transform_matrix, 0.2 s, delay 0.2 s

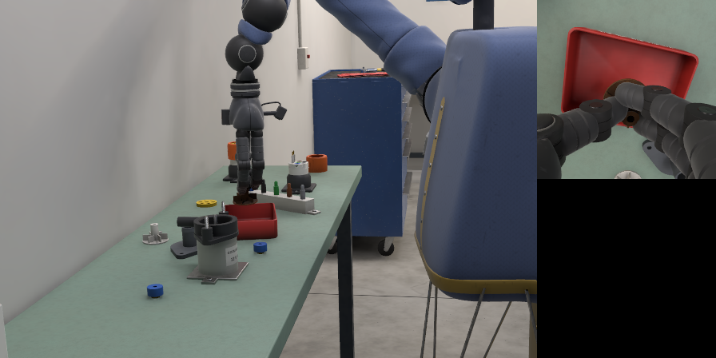R 521 -45 103, 2 2 -100, -27 96 2, 0, tips 0 -10 175, 15 0 174, -15 17 178. Base. Camera 338 1512 435, 9 -98 -20, -100 -8 -4
matrix: -0.963 -0.270 0.020 0.521 -0.269 0.963 0.022 -0.045 -0.026 0.016 -1.000 0.103; gripper: 0.000; thumb: 0.000 -0.010 0.175; index: 0.015 0.000 0.174; middle: -0.015 0.017 0.178
base: 0.000 0.000 0.000

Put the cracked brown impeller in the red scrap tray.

matrix: -0.968 -0.252 0.004 0.521 -0.252 0.968 0.010 -0.049 -0.007 0.009 -1.000 0.102; thumb: 0.000 0.010 0.165; index: 0.015 -0.009 0.169; middle: -0.015 -0.009 0.166
